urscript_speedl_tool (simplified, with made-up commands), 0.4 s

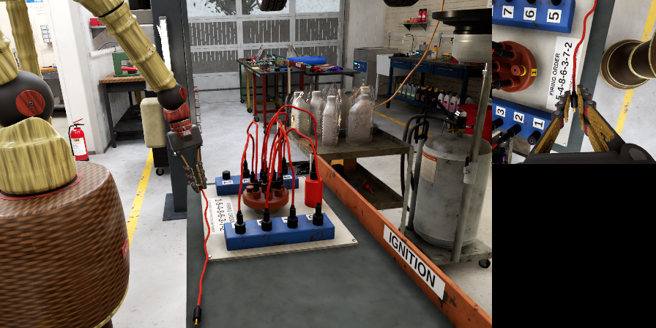R -161 444 1059, 22 97 -8, -91 17 -37, 13. Base. Camera 548, -1 34 94, 100 4 0

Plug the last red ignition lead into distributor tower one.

speedl(in_tool([0.057, -0.062, -0.033, 0.60, 0.56, -0.66]), a=5)
rq_move(254)
set_base([0.000, 0.000, 0.000])
